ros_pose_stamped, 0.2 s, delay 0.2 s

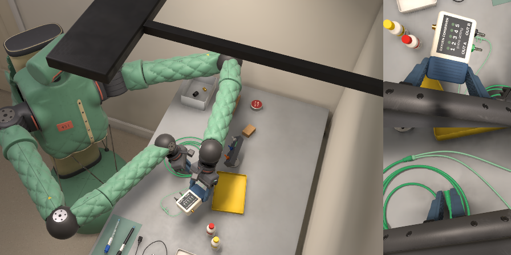R 585 342 16, 31 40 -86, 79 -61 0, 14. L 756 268 137, 16 -34 -93, -98 -18 -11, 69. Camera 1411 -224 1630, -50 34 -79, 55 83 1
right_pose: {position: {x: 0.5849, y: 0.3424, z: 0.0159}, orientation: {x: -0.867, y: -0.424, z: -0.237, w: 0.115}}
right_gripper: {position: 0.0143}
left_pose: {position: {x: 0.7563, y: 0.2677, z: 0.1372}, orientation: {x: 0.747, y: -0.637, z: 0.176, w: 0.078}}
left_gripper: {position: 0.0688}

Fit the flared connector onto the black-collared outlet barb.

right_pose: {position: {x: 0.5800, y: 0.3356, z: 0.0149}, orientation: {x: -0.867, y: -0.424, z: -0.237, w: 0.115}}
left_pose: {position: {x: 0.7562, y: 0.2677, z: 0.1380}, orientation: {x: 0.747, y: -0.636, z: 0.177, w: 0.079}}
left_gripper: {position: 0.0588}
